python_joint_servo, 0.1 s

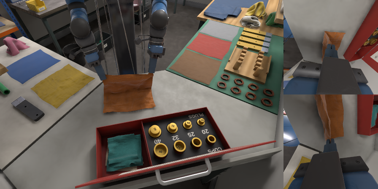R joints -15 -14 118 8 -81 -83, 411 -94 127, 33 24 -91, 93 10 36, 2. L joints -10 -21 123 6 -78 103, 386 142 128, 39 -16 -91, 92 10 37, 2. Torso joints 767. Base. Camera 947 58 625, -64 4 -77, 8 100 -2
right.servo_j([-0.262, -0.241, 2.057, 0.146, -1.422, -1.443])
right.gripper.move(0.002)
left.servo_j([-0.167, -0.363, 2.149, 0.100, -1.366, 1.801])
left.gripper.move(0.002)
torso.move(0.767)
base.move(0.000, 0.000, 0.000)

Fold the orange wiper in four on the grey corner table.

right.servo_j([-0.239, -0.151, 1.980, 0.154, -1.515, -1.437])
right.gripper.move(0.000)
left.servo_j([-0.142, -0.258, 2.074, 0.123, -1.477, 1.784])
left.gripper.move(0.000)
